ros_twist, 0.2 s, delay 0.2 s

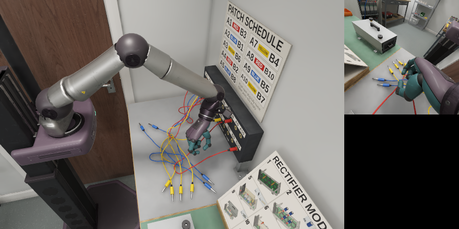R 562 -168 144, 14 -33 -93, -95 -30 -4, 8, tips 17 30 106, 18 63 108, 6 43 74, -10 40 66, -21 39 59. Base. Camera 346 -642 836, 15 71 -69, 98 -22 -1

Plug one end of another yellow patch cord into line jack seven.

twist: {linear: {x: -0.064, y: -0.076, z: -0.135}, angular: {x: 0.05, y: -0.05, z: -0.77}}
gripper: {position: 0.008}
thumb: {thumb_x: 0.000, thumb_y: 0.000, thumb_z: 0.000}
index: {index_x: 0.000, index_y: 0.000, index_z: 0.000}
middle: {middle_x: 0.000, middle_y: 0.000, middle_z: 0.000}
ring: {ring_x: 0.000, ring_y: 0.000, ring_z: 0.000}
little: {little_x: 0.000, little_y: 0.000, little_z: 0.000}
cmd_vel: {linear: {x: 0.000, y: 0.000}, angular: {z: 0.00}}
